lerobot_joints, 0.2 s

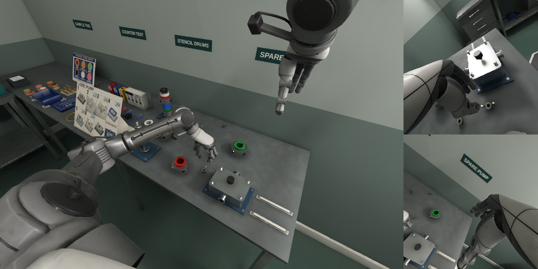R joints 113 36 -71 93 -100 91 -99, 558 74 509, 0 0 -100, 100 0 0, 104, tips 9 -10 133, 25 112 135, 7 113 135, -11 113 131. L joints 26 53 -26 101 86 -73 -47, 586 312 109, 0 0 -100, -22 98 0, 29, tips 15 -28 134, 26 -73 136, 7 -74 136, -11 -43 71. Torso joints 853. Base. Head 31 41. Camera 128 46 720, 64 39 -66, 52 -85 0
{"right_j1.pos": 112.7, "right_j2.pos": 36.0, "right_j3.pos": -71.4, "right_j4.pos": 92.9, "right_j5.pos": -99.9, "right_j6.pos": 90.9, "right_j7.pos": -99.0, "right_grip.pos": 100, "right_thumb_x.pos": 8.8, "right_thumb_y.pos": -10.0, "right_thumb_z.pos": 133.1, "right_index_x.pos": 24.9, "right_index_y.pos": 112.2, "right_index_z.pos": 134.9, "right_middle_x.pos": 6.5, "right_middle_y.pos": 112.7, "right_middle_z.pos": 135.3, "right_ring_x.pos": -11.4, "right_ring_y.pos": 113.1, "right_ring_z.pos": 131.3, "left_j1.pos": 26.5, "left_j2.pos": 53.4, "left_j3.pos": -25.8, "left_j4.pos": 100.9, "left_j5.pos": 86.5, "left_j6.pos": -72.8, "left_j7.pos": -47.4, "left_grip.pos": 28, "left_thumb_x.pos": 14.8, "left_thumb_y.pos": -27.9, "left_thumb_z.pos": 134.3, "left_index_x.pos": 25.5, "left_index_y.pos": -73.4, "left_index_z.pos": 135.7, "left_middle_x.pos": 6.6, "left_middle_y.pos": -73.7, "left_middle_z.pos": 135.7, "left_ring_x.pos": -10.6, "left_ring_y.pos": -43.4, "left_ring_z.pos": 71.2, "t1.pos": 853.4, "forward.pos": 0.0, "left.pos": 0.0, "turn_left.pos": 0.0, "pan.pos": 31.5, "tilt.pos": 41.2}

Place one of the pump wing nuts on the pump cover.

{"right_j1.pos": 112.7, "right_j2.pos": 35.9, "right_j3.pos": -71.4, "right_j4.pos": 92.8, "right_j5.pos": -99.9, "right_j6.pos": 90.9, "right_j7.pos": -99.0, "right_grip.pos": 100, "right_thumb_x.pos": 8.8, "right_thumb_y.pos": -9.9, "right_thumb_z.pos": 133.1, "right_index_x.pos": 24.9, "right_index_y.pos": 112.2, "right_index_z.pos": 134.9, "right_middle_x.pos": 6.5, "right_middle_y.pos": 112.7, "right_middle_z.pos": 135.4, "right_ring_x.pos": -11.4, "right_ring_y.pos": 113.0, "right_ring_z.pos": 131.4, "left_j1.pos": 24.8, "left_j2.pos": 51.6, "left_j3.pos": -26.8, "left_j4.pos": 98.7, "left_j5.pos": 84.2, "left_j6.pos": -70.3, "left_j7.pos": -48.7, "left_grip.pos": 29, "left_thumb_x.pos": 14.5, "left_thumb_y.pos": -27.7, "left_thumb_z.pos": 134.3, "left_index_x.pos": 25.5, "left_index_y.pos": -73.2, "left_index_z.pos": 135.7, "left_middle_x.pos": 6.6, "left_middle_y.pos": -73.7, "left_middle_z.pos": 135.8, "left_ring_x.pos": -10.6, "left_ring_y.pos": -43.4, "left_ring_z.pos": 71.3, "t1.pos": 853.3, "forward.pos": 0.0, "left.pos": 0.0, "turn_left.pos": 0.0, "pan.pos": 31.4, "tilt.pos": 41.2}
